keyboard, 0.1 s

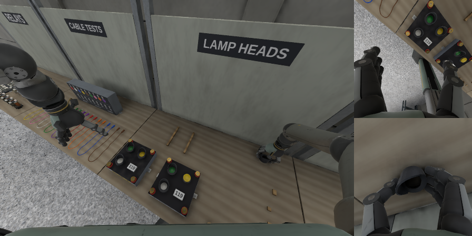R 607 778 361, -1 100 -1, -68 0 73, 55, tips 0 -37 145, 23 33 147, 0 35 147, -23 33 147. L -384 411 286, 0 100 -1, 98 0 18, 126, tips 0 76 145, 23 -74 147, 0 -74 147, -23 -74 147. Base. Camera 801, 0 73 69, 100 0 0

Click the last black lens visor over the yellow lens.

R> index 0 -1 0 ring 0 -1 0
